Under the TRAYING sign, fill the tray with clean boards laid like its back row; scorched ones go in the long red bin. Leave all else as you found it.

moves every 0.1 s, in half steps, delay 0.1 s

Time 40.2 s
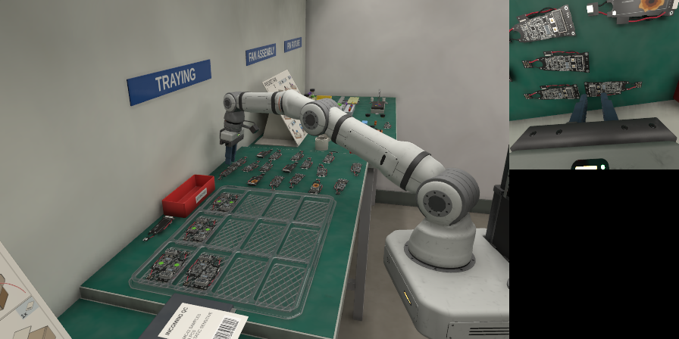C521 R472630602485599506463500407025e547572533

hold
hold
R503504500500498500500
R507512502
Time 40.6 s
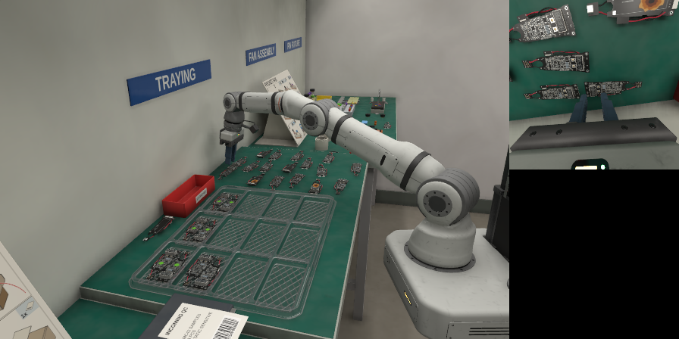C521 R472631602485599506463500407025e547573533

R507520502500498500500
R503520500
R501520499
R500518500
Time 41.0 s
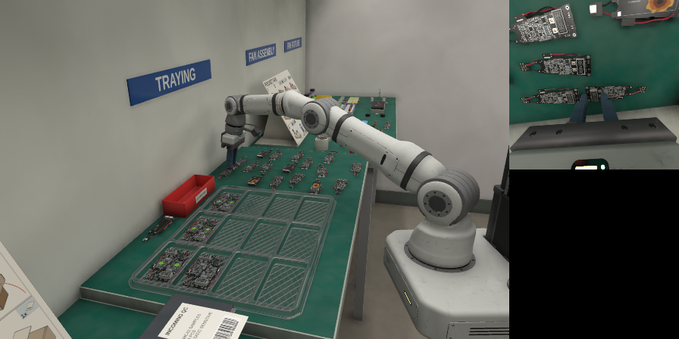C521 R473634603485599506464500407025e547572533

hold
R500504500
hold
hold
hold
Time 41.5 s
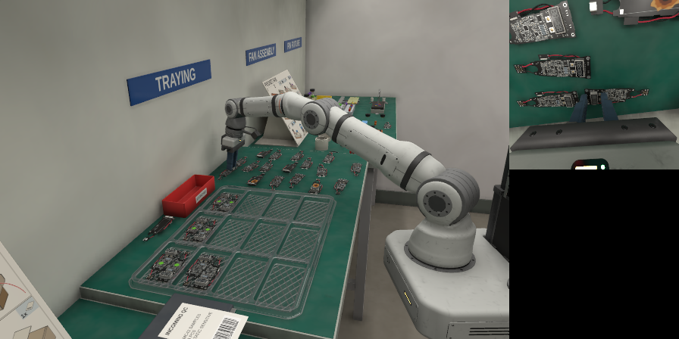C521 R473636603485599506464500407025e547572533

R500498500500500500484
hold
R500500500
hold
hold
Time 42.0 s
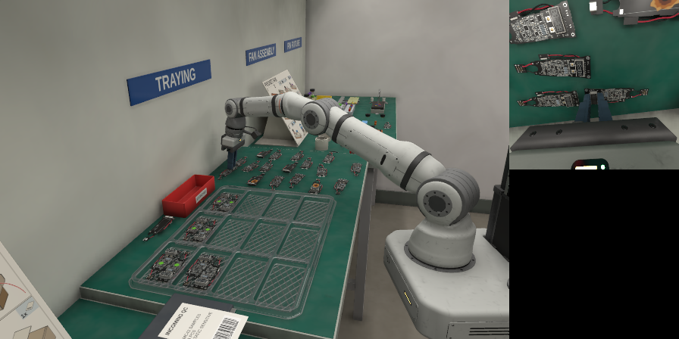C521 R473636603485599506464500407012e547572533

hold
R500490500500500500497
R500470500500500500497
R501456483500500500497
R502460455500500500505
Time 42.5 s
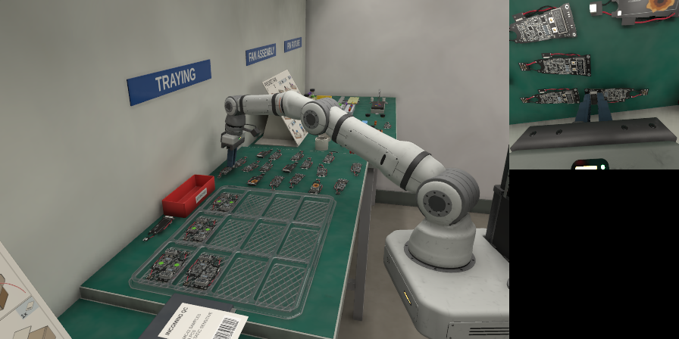C521 R473633603485599506464500407012e547572533

R506474420
R509486393500498500500
R508494374
R508498369
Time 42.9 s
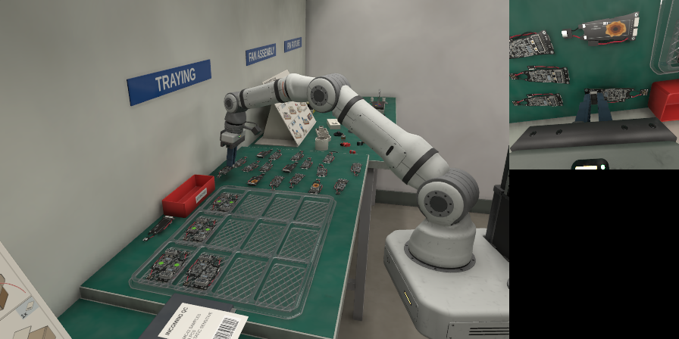C521 R474628586485599506465500406012e550554523

R508502369499498499500
R510502370
R510500367499498499500
R510498367500498500500
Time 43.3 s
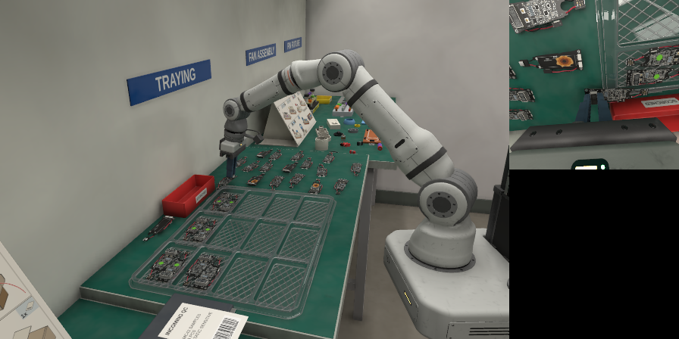C521 R476628559485599506466500406012e555537508

R508498369500496500500
R507500370
R507500370
R508500369499498499500
